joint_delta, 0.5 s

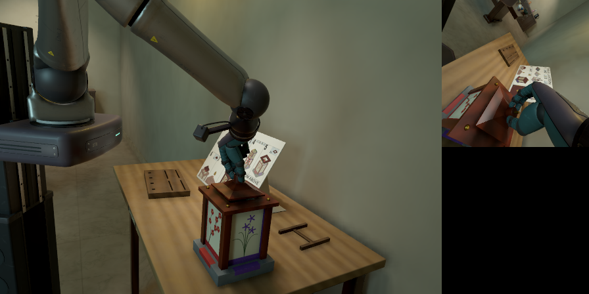R joints 52 57 54 98 -3 54 -134, 494 21 1044, 28 18 -94, -52 86 1, 16, tips 16 29 124, 24 59 125, 7 60 125, -10 43 56, -22 42 51. Torso joints 833. Base. Camera 507 -671 1294, -8 96 -26, 99 10 7

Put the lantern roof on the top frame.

R495513492500493490495485t503522493i498489496m499490495r500500500l500500500 B500500500
